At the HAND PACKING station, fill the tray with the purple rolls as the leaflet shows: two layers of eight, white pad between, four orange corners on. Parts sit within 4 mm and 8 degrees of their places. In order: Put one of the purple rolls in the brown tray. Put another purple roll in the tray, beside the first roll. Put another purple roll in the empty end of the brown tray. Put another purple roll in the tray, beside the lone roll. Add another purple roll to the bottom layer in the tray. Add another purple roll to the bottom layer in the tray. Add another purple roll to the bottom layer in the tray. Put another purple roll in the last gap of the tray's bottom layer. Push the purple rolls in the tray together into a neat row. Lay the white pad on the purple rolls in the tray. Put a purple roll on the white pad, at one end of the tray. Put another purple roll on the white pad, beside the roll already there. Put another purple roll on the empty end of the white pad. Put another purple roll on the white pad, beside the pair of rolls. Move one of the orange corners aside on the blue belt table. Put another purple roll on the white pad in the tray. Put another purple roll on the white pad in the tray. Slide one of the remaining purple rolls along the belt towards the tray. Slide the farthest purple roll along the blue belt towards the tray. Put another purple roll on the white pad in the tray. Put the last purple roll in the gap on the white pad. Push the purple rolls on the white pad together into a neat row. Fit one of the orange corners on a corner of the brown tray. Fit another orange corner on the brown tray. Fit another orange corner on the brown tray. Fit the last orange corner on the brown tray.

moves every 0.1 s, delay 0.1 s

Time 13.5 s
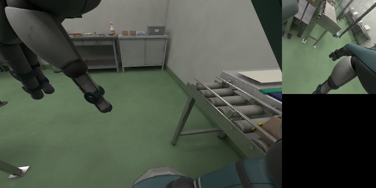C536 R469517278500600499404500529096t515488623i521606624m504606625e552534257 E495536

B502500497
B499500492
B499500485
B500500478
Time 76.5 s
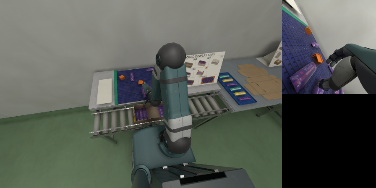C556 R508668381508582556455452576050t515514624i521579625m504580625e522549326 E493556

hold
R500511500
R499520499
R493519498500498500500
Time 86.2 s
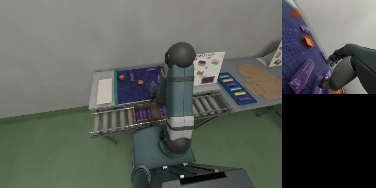C556 R525668385516582555468452581050t515514624i521579625m504580626e530549327 E493556

R500502500
R500510501
R499518500
R494519499500499500500
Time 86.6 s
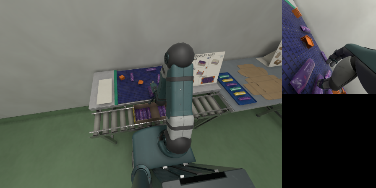C556 R525669385516582555467452581050t515514624i521579625m504580626e530551329 E493556

R489516497499497500500
R483509495498496500500
R478503494496494499500
R475502497491494499500
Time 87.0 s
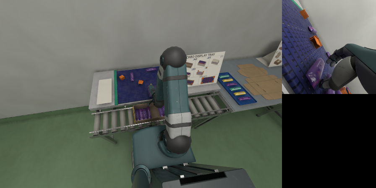C556 R521676384514583554464453581050t515514624i521579625m504580626e527556334 E493556

R475501500488494498500
R475501503487494498500
R474502506487494498500
R474502508487494497500
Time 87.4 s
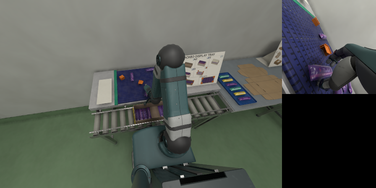C556 R510677383512590542456467583050t515514624i521579625m504580626e522551328 E493556

R476502511487495497500
R479502512488496497500
R483501512490497497500
R495501508491500498500
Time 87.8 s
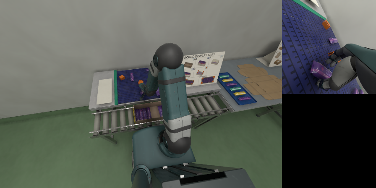C556 R501679387514596525448485584050t515514624i521579625m504580626e519548325 E493556

R508501505492503498500
R513500504494503499500
R512500504495503499500
R507501502496502499500
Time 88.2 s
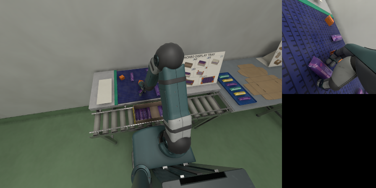C556 R502679390517598514450497586050t515514624i521579625m504580626e520548324 E493556

hold
R501500501
hold
R500500500501499500500t500506500i500495500m500494500
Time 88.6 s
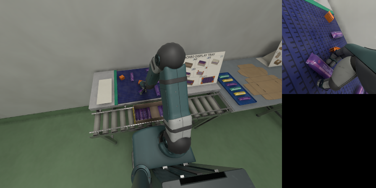C556 R504679390518598510451500587050t515514624i521579625m504580626e521548325 E493556

R499500499502496497500
R499500499503492495500i500495500m500494500
R499500499504491494500t500504500i501495500m500494500
R499500499504492495500t500504500i501495500m500494500
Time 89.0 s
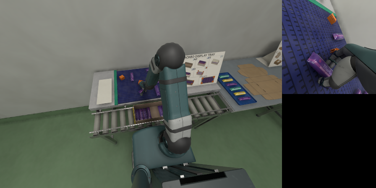C556 R504679390522596515444500583039t516520624i521574625m504574626e521548325 E493556

R499500500i500495500m500494500
R499500500500499499500t500504500i500495500m500494499
Rt500499500i500495500m500499499
Rt500501500i500499500m500498500
